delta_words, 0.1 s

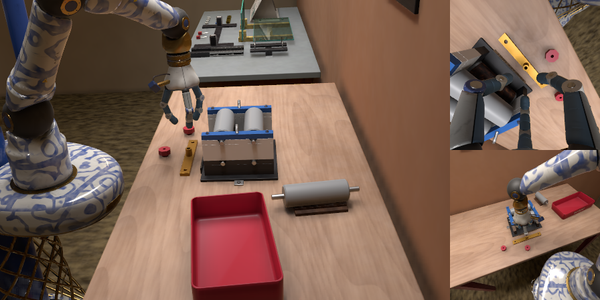R -133 512 1229, 2 100 -3, -29 3 96, 47, tips 0 -32 146, 27 15 147, -27 16 147. Base. Camera 627, -3 44 90, 100 6 0

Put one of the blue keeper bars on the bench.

R right 23 up 41 away 9 cw 3t500499500i500500500m500500500 B500500500
